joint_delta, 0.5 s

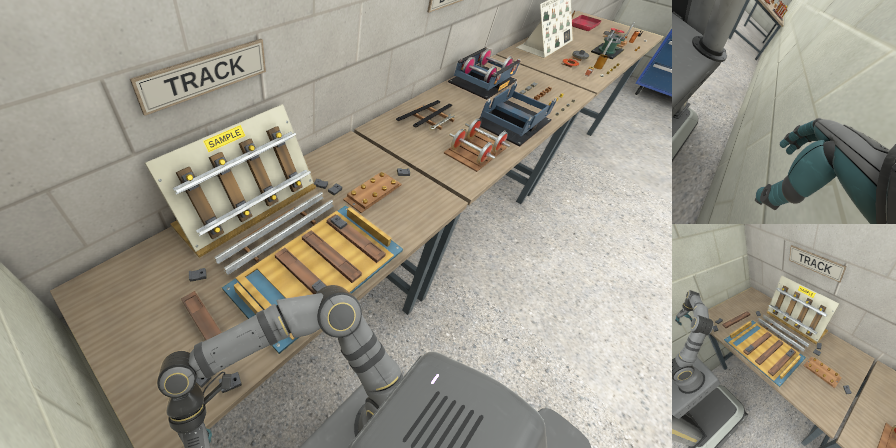R joints 9 44 78 91 -6 75 -88, 260 339 79, 0 3 -100, -89 46 1, 58, tips 13 4 105, 18 74 105, 3 74 105. Torso joints 419. Base. Camera -5 290 969, 46 -49 -74, -69 -72 4

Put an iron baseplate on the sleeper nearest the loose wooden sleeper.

R593423503581560338631499t500500500i500501500m500500500 B500500500
